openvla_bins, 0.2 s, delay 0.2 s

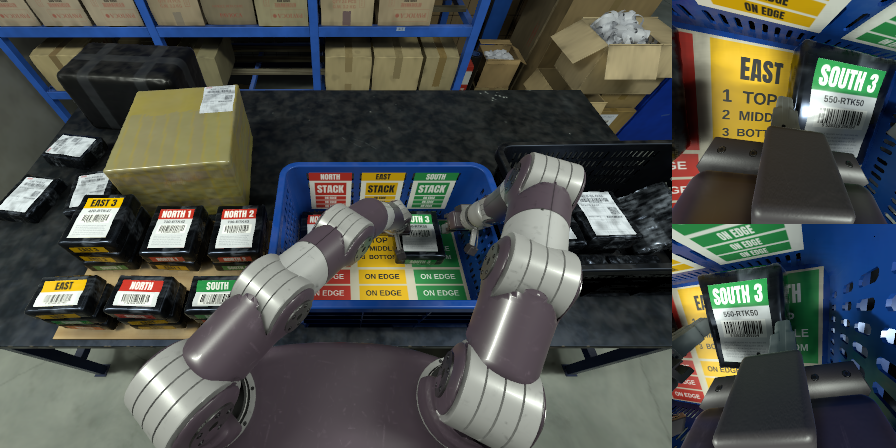R 342 14 960, -19 23 96, 98 1 19, 0. L 176 26 990, 12 21 97, 99 -2 -12, 0. Base. Head 0 55. Camera 891, 0 -57 -82

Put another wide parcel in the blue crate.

128 125 124 128 128 128 0 140 128 128 128 139 126 0 128 128 128 128 128
